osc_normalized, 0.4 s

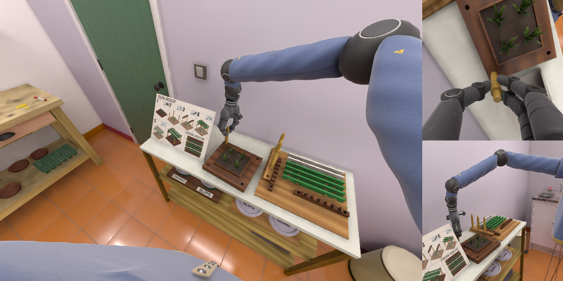R 784 265 141, -2 1 -100, -85 53 2, 5, tips 0 -13 176, 15 17 178, -15 12 177. Base. Camera 130 36 746, 63 33 -71, 46 -89 0

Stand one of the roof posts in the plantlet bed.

[-0.001, -0.002, -0.040, -0.005, -0.002, 0.000, 1.00, 0.000, 0.019, -0.013, 0.000, -0.023, -0.012, 0.000, -0.006, -0.005, 0.000, 0.000, 0.000]
